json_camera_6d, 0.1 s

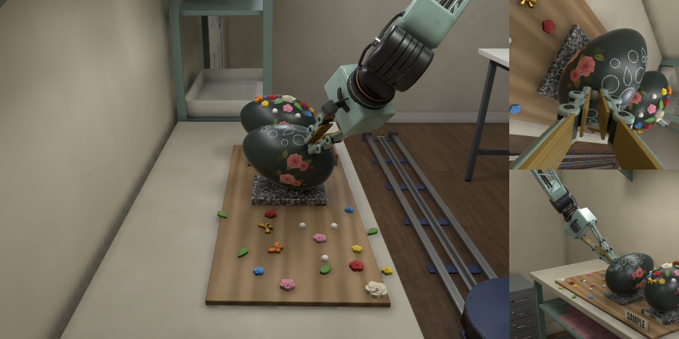R 145 -64 1068, -30 37 88, -30 -91 28, 13. Base. Camera 1446, -1 -90 -43
{"arm": {"position": [0.145, -0.064, 1.068], "rotation": [-0.907, 0.182, -0.381, -0.301, -0.912, 0.280], "gripper": 0.013}, "base": [0.000, 0.000, 0.000]}

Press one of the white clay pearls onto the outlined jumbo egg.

{"arm": {"position": [0.144, -0.063, 1.071], "rotation": [-0.907, 0.183, -0.379, -0.301, -0.911, 0.281], "gripper": 0.004}, "base": [0.000, 0.000, 0.000]}
